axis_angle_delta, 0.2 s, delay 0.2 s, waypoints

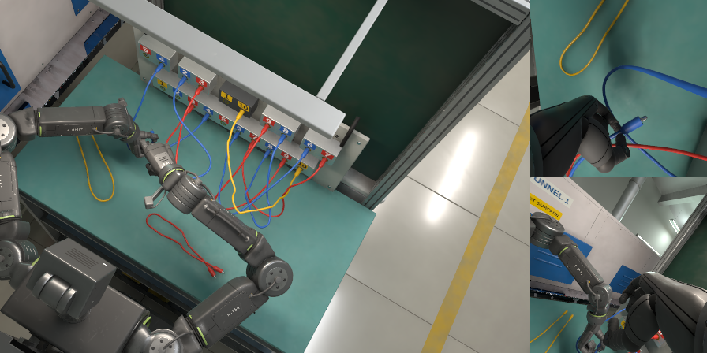R 437 79 395, 9 48 -87, 54 71 45, 14, tips 14 21 90, 14 58 91, 5 37 62, -8 34 55, -18 33 50. L 577 154 145, 60 -62 -50, 49 -21 85, 0, tips 15 -31 90, 16 -44 91, 6 -38 53, -8 -36 47, -18 -35 43. Base. Camera 16 -312 1710, 38 8 -92, 49 -86 13

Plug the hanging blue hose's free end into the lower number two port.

right position: -1.7 -2.1 -1.0; rotation: -0.56 0.53 -0.64 17.1; gripper: 1.5; thumb: 0.0 0.0 0.0; index: 0.0 0.1 0.0; middle: 0.0 0.0 -0.1; ring: 0.0 0.0 -0.1; little: 0.0 0.0 0.0
left position: 7.6 0.9 -2.0; rotation: 0.70 -0.51 -0.49 31.1; gripper: 0.0; thumb: 0.3 -2.2 -1.4; index: 0.5 2.0 -1.6; middle: 0.0 0.0 0.0; ring: 0.0 0.0 0.0; little: 0.1 0.1 0.1
base: 0.0 0.0 0.0
